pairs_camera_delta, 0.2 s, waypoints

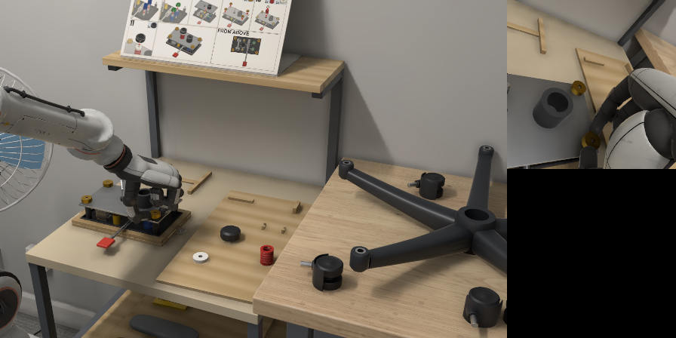R -225 115 1427, 2 89 46, 84 -27 48, 9, tips 24 44 154, 25 85 156, 9 64 89, -14 61 79, -31 59 72. Base. Camera 785, 1 -90 -44

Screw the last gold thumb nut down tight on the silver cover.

position x=+0 y=-1 z=+0 rotation rx=-0.3 ry=-0.4 rz=-0.4 grip=+6 thumb thumb_x=-9 thumb_y=-3 thumb_z=+0 index index_x=+9 index_y=+3 index_z=+0 middle middle_x=+0 middle_y=-1 middle_z=+4 ring ring_x=+0 ring_y=-2 ring_z=+5 little little_x=+1 little_y=-1 little_z=+4 | base forward=+0 left=+0 turn_left=+0.0
